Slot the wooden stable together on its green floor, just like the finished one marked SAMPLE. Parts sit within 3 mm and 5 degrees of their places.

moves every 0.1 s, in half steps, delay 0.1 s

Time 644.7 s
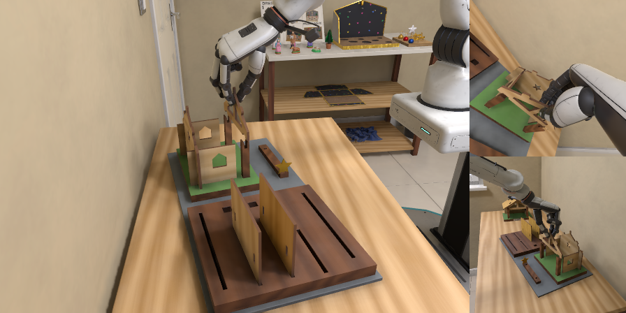C529 R498575474483596523405490470001t521555676i534577678m509577678r486561579l469560572e628476509

hold
hold
R502500501
R500502500
R500506500502500501500
R502508501
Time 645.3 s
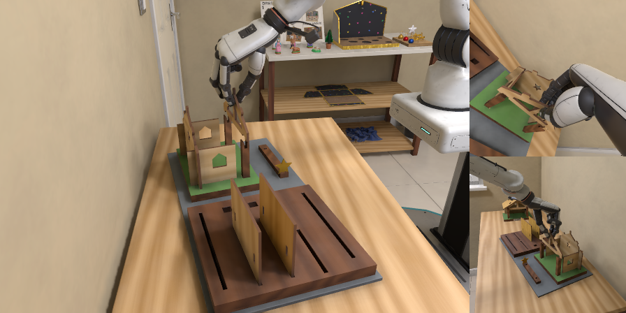C529 R498575474483596524405490470001t521555676i534577678m509577678r486561579l469560572e628477508

R504508501
R502508501
R502508501
R502508501
R502508501
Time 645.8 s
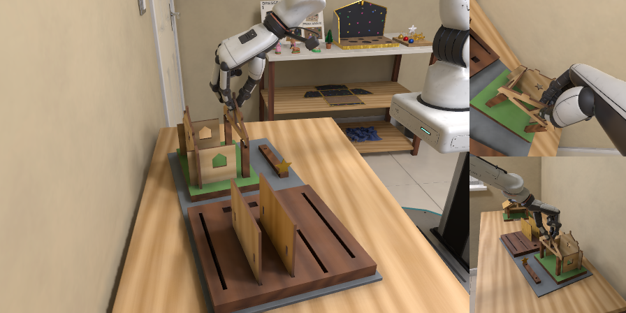C529 R498578474483595524405490470001t521555676i534577678m509577678r486561579l469560572e627477508

R502508501
R503508502
R503508502
R502508501
R501510503
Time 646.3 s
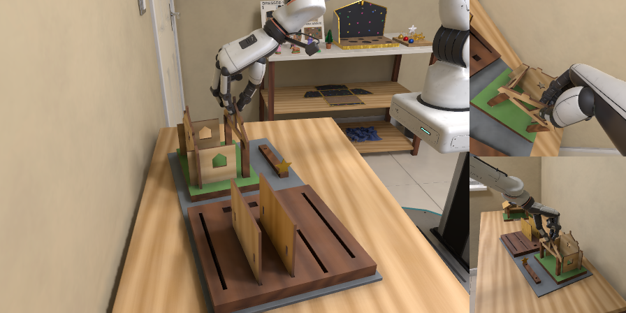C529 R498581474483595524405490470001t521555676i534577678m509577678r486561579l469560572e625478507

R502510501
R503508502
hold
R502498501
hold
